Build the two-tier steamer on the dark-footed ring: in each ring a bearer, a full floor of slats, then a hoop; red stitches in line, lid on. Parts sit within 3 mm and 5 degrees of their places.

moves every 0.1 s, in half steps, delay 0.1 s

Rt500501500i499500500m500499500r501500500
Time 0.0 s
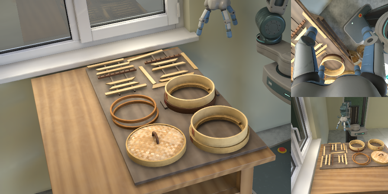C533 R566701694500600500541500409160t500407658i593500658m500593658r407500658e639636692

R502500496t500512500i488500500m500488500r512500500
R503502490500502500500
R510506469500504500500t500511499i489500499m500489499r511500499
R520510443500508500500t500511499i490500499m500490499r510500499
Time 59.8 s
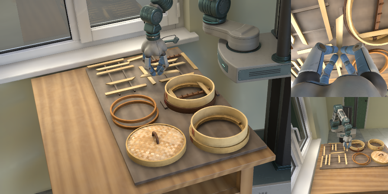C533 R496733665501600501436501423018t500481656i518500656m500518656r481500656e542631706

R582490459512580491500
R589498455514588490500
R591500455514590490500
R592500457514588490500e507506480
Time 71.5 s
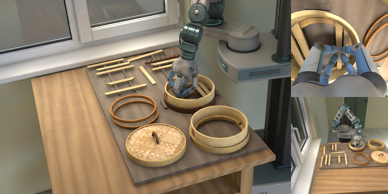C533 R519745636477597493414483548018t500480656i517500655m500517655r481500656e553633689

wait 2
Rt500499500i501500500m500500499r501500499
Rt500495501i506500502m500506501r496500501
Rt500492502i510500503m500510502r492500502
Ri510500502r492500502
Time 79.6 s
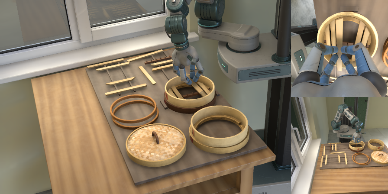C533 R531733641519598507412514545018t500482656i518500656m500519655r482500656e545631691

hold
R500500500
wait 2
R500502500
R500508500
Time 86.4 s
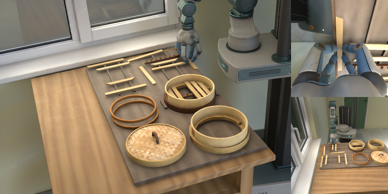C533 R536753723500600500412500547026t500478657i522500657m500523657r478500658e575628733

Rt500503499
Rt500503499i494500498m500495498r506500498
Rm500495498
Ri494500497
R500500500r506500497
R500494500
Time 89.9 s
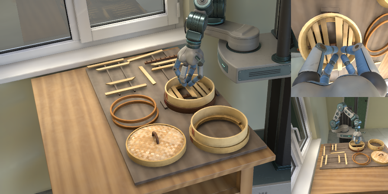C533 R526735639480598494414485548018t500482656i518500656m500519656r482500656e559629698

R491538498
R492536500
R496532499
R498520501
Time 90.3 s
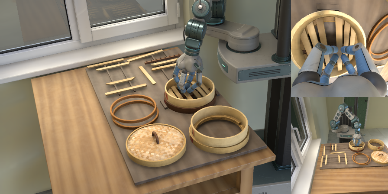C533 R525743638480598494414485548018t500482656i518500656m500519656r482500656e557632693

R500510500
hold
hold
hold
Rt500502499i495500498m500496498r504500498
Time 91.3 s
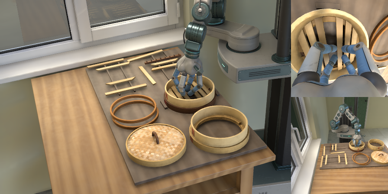C533 R525745638480598494414485548030t500475657i524500657m500524656r477500657e556633692

Rr498500500
hold
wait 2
R500492500
R499478502500498500500
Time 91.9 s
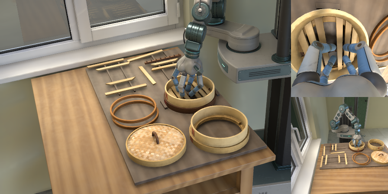C533 R525745638480598494414485548037t500472657i528500658m500528657r472500658e556633692

R488458509502488499500
R472444518503476497500
R443446528505456497500
R417458539509436495500
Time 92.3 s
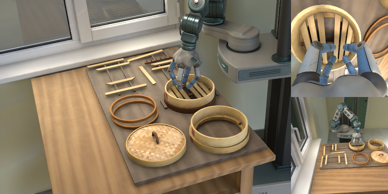C533 R521736641482598493408486537037t500472657i528500658m500528657r472500658e556630697

R396478546511422495500
R384494548511414495500
R379500549513410494500e432526502
R379500551513410494500e429534498
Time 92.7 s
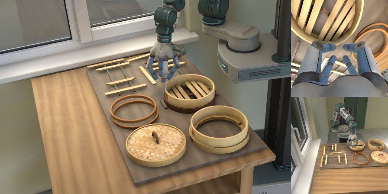C533 R498732650490599492403489479037t500472657i528500658m500528657r472500658e547630702

R382502552511412495500
R386508547511416495500
R403522539509426495500
R423536531508442498500
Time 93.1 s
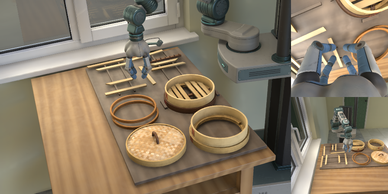C533 R474733661499600497433497425037t500472657i528500658m500528657r472500658e531637701

R454534521504464499500
R477526508502482501500
hold
R499504498501498502500
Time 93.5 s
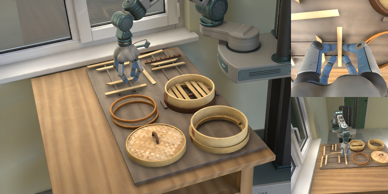C533 R465739665501600500453500412037t500472657i528500658m500528657r472500658e522644699

R500500500
hold
hold
hold
R493504498
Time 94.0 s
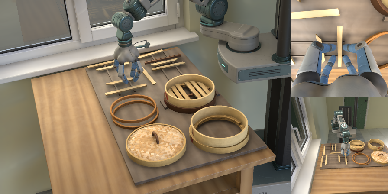C533 R465739665500600500453500412037t500472657i528500658m500528657r472500658e522644699

R486510495
R478524494
R475536492
R482544494
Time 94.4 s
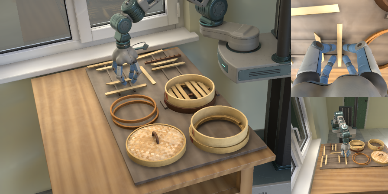C533 R463742664500600500453500412037t500472657i528500658m500528657r472500658e519646697

R491542498
R498530501
R500516500
hold
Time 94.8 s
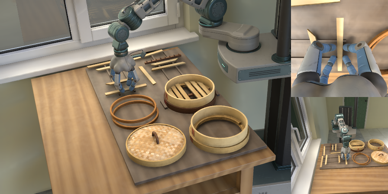C533 R460750664500600500453500412037t500472657i528500658m500528657r472500658e515651695

hold
hold
Rt500505500i494500500m500495500r505500500
hold
Rt500505500i494500500m500495500r505500500
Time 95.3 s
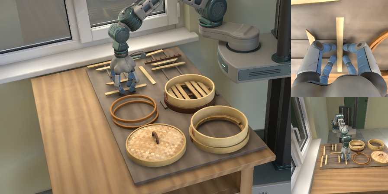C533 R460751664500600500453500412035t500473657i527500658m500527658r473500658e515651695

Rm500495500r505500500
Ri497500499m500498499r502500499
Rt500504498i492500496m500494497r506500497
Rt500506497i489500495m500491495r509500495
Rt500504498i492500496m500493497r507500497
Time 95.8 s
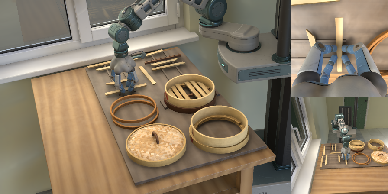C533 R460751664500600500453500412025t500478657i521500657m500522657r478500657e515651695

Rt500503499m500495498
R500504500t500502499i495500498m500496498r505500498
Rm500495498
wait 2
R502496499
R506484498502502499500
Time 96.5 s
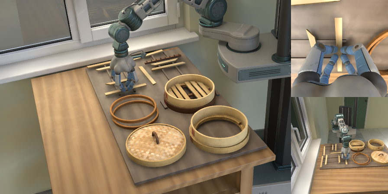C533 R460750664500600500453500412019t500480656i517500655m500518655r481500656e515651695

R519456493500514500500e523480508
R540436485500528500500
R572430476500548500500
R602438464500564500500
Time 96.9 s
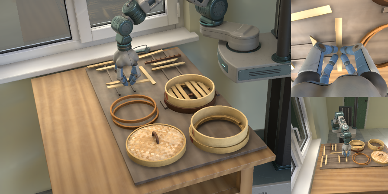C533 R466740661500600500441500420019t500480656i517500656m500518655r481500656e520646696

R621460457500578500500
R629482455499584498500
R631496455499586498500
R633500454499588498500
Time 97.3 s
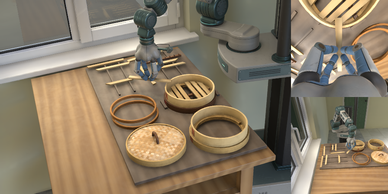C533 R491733652499600500407499464019t500480656i517500656m500518655r481500656e536635697

R633500454499586498500e554482494
R627500456499584498500e550488495
R609500460499574498500e542496493
R589500470499558498500
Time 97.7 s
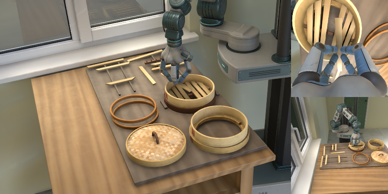C533 R519733643499600500403499525019t500480656i517500656m500518655r481500656e548630696

R557502481499538498500
R528500488499520498500
R509500495
hold
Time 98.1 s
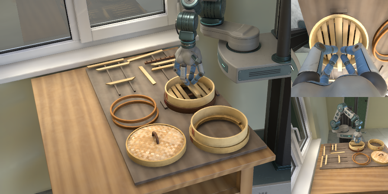C533 R529733639499600500412499548019t500480656i517500656m500518655r481500656e553630695

R500500500499500498500
hold
hold
R500502500
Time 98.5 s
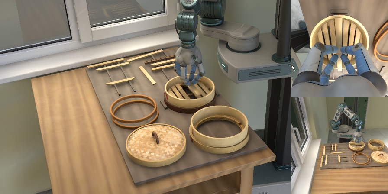C533 R529733639500600500412500548019t500480656i517500656m500518655r481500656e553630695

R500506500
R500516500
R500524500
R500532500
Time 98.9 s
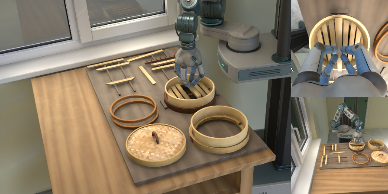C533 R529736639500600500412500548019t500480656i517500656m500518655r481500656e552630694

R500536500
R500534500
R500528500
R500518500
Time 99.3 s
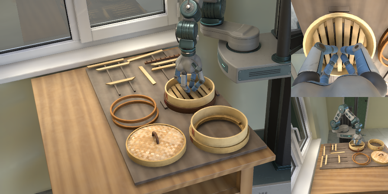C533 R529743639500600500412500548019t500480656i517500656m500518655r481500656e551632691

R500510500
hold
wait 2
Ri496500498m500497498r504500498
Rt500498501i502500500m500502500r499500500
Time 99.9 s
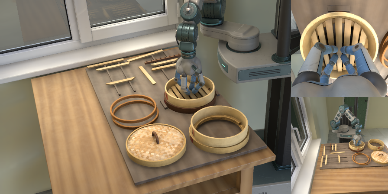C533 R529745639500600500412500548019t500480656i517500656m500518655r481500656e550633690

Rt500493502i508500502m500508502r493500502
Rt500492502i511500502m500510502r491500502
Rm500508502
hold
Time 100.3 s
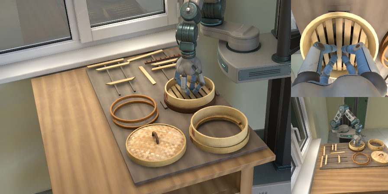C533 R529745639500600500412500548030t500475657i523500657m500524657r476500657e550633690

hold
Rr499500500
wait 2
R501488502t500488500i511500500m500511500r488500500
R500474500t500476500i523500500m500523500r477500500
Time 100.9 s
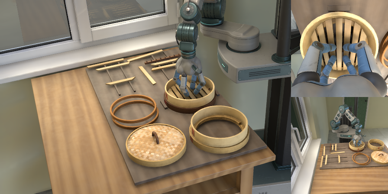C533 R529745639500600500412500548037t500472658i528500658m500528657r472500657e550633690

R495456497500496500500t500470500i533500500m500533500r467500500
R484448496500486500500t500465500i537500500m500537500r463500500
R460458488500466500500t500475499
R435478480500446500500t500486499i515500499r485500499
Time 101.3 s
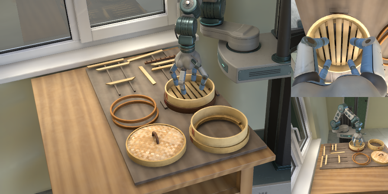C533 R528737638500600500410500544101t500439658i559500658m500559658r441500658e551631693

R409494470500428500500m500506499
R394498466500414500500
R385500467501406502500
R383502465501404502500
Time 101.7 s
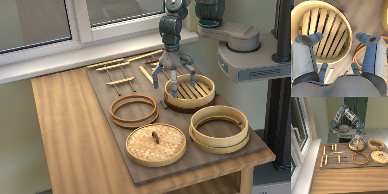C533 R510733633501600500400501496129t500426657i574500658m500574658r426500658e542634688

R385502465500406500500e437546457
R389502465498408501500e435552457
R401508471499418502500
R421514476499434502500
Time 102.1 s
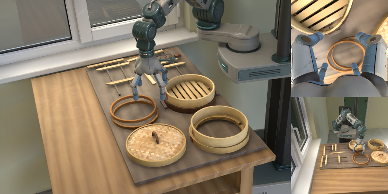C533 R486734626501600500426501433130t500426657i574500657m500574657r426500657e528643678

R450518482499458502500
R475516492499478502500
R493510498
hold
